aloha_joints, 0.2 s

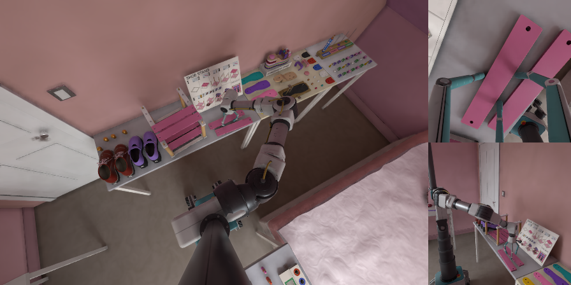R joints 81 55 -116 91 83 -57 -142, 555 -400 12, 0 0 -100, -100 -2 0, 83, tips 0 -48 200, 42 24 200, -42 24 199. Torso joints 429. Base. Camera 33 -35 1168, 32 -15 -93, -44 -90 0
[1.418, 0.963, -2.028, 1.580, 1.445, -0.988, -2.478, 0.48, 0.000, -0.048, 0.200, 0.042, 0.024, 0.200, -0.042, 0.024, 0.199, 0.429, 0.000, 0.000, 0.000]

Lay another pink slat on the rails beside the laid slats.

[1.418, 0.963, -2.028, 1.580, 1.445, -0.988, -2.478, 0.40, 0.000, -0.042, 0.200, 0.037, 0.022, 0.200, -0.037, 0.022, 0.199, 0.429, 0.000, 0.000, 0.000]
